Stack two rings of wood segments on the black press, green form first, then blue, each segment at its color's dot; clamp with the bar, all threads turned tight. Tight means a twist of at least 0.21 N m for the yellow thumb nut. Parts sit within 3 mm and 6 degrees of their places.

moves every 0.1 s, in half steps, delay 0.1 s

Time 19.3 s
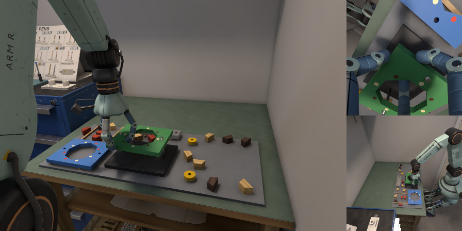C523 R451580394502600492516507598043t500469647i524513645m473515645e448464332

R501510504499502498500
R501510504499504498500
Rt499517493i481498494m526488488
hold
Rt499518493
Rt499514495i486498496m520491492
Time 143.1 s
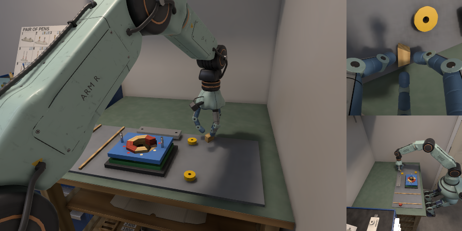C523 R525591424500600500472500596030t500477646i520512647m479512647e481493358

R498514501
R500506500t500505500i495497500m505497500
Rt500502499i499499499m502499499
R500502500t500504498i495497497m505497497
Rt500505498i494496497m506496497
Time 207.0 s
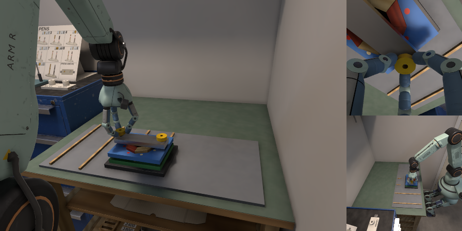C523 R453576404500600502401500513026t500480646i519511646m482511646e449464332

R499500503499614503500
R499500503501618502500
R501500502500618500500
R499500503498618501500
R499500503499616503500
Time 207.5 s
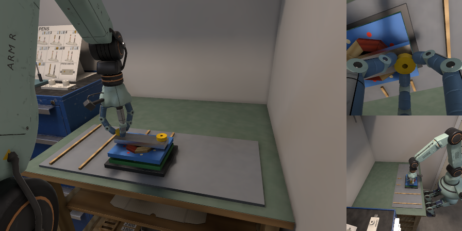C523 R453576404500600502466499594026t500480647i520510646m483511646e449464332

R501500502501616502500
R501500502501616502500
R502500503500618500500i486495494m511493495
R502500503500616500500
R501500502501616502500
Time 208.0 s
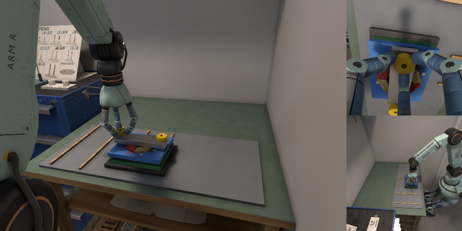C523 R453576404500600501570499572026t500479647i519510646m482510646e449464332

R501500502501616502500
R502500503500618500500
R502500503498616501500
R503500501501616502500t500512495i489494494m513494494
R503500501501618502500
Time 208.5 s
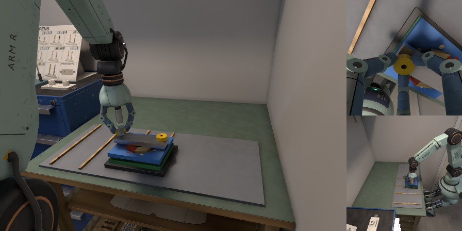C523 R453576404499600501595501470026t500479647i517511646m480509647e449464333

R501500502500616500500
R501500502498616501500
R503500501500608500500
R503500501500568500500
R501500502500524500500
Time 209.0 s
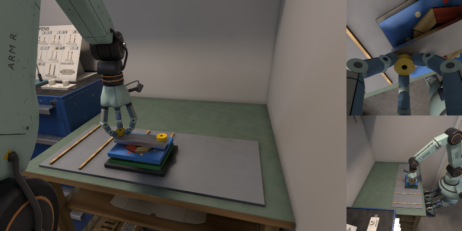C523 R453576404500600502523502403026t500480646i517511646m481510647e449464332

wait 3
Rt500509496i491493495m512493494
Rt500504498i496497498m505497498
Rt500499500i501500500m499500500
Rt500497500i502501500m498501500
R502500499t500495500i504502500m496502500
hold
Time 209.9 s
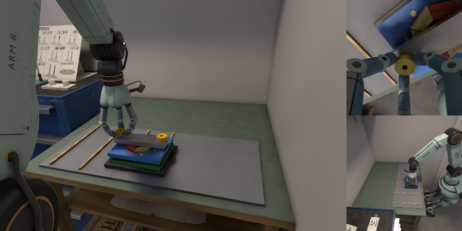C523 R453576405500600502518502402030t500478646i519513646m478512647e449464332

Ri501501500
Rt500498500i501500500
R500500500500496500500
R499500498498460501500i501500501
R498502497497414499500t500499500i501500501m501500500
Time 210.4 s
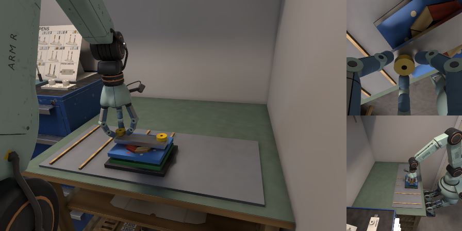C523 R453576404499600502523502403037t500474646i522514646m476513647e449464332

R498504497497390499500
R499502498500384500500
R500500500500384500500
R500500500500384500500
R500500500499382503500
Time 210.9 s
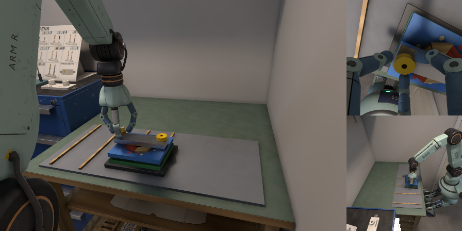C523 R452577404500600500596500472038t500473646i523514647m477513647e449464333

R500500500499382503500
R501500502500382500500
R500500500500384500500
R500500500501386502500
R500500500501384502500
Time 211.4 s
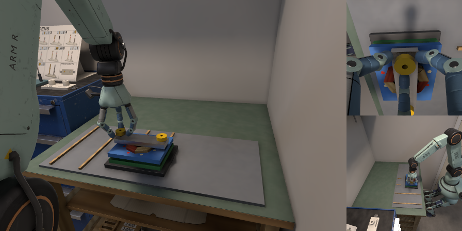C523 R452577404500600500568500574038t500473646i523514647m477513647e449464333

R500500500500384500500
R500500500500384500500
R500500500498382501500
R500500500498384501500
R500500500501384502500
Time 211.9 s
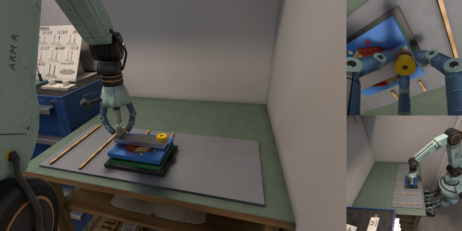C523 R453577404500600500464500593038t500473646i523514647m477513647e449464333

R500500500501384502500
R500500500500384500500
R500500500500382500500
R500500500500382500500
R500500500500382500500
